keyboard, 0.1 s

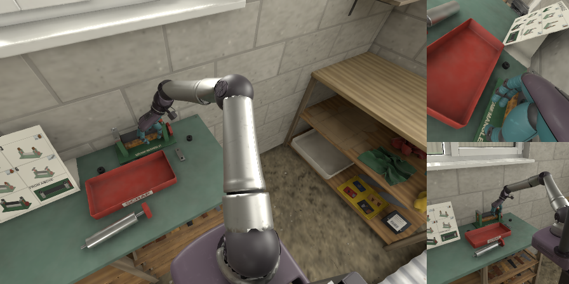R -265 685 574, -1 100 -2, -88 -1 -47, 37, tips 15 20 124, 24 73 125, 6 73 125, -10 39 65, -22 39 59. Base. Camera 803, 0 78 63, 100 0 0

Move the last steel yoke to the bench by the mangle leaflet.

> a21 r9 w1
